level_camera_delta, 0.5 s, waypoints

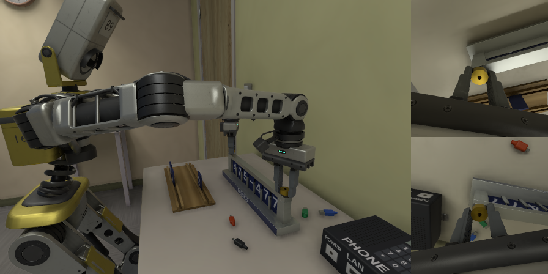R 190 276 482, 0 100 0, -64 0 77, 26. L 94 276 811, 0 100 0, -24 0 -97, 26. Base. Camera 392, -1 26 97, 100 4 0

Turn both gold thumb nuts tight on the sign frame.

R500500500500430500516 L500501500500431500516
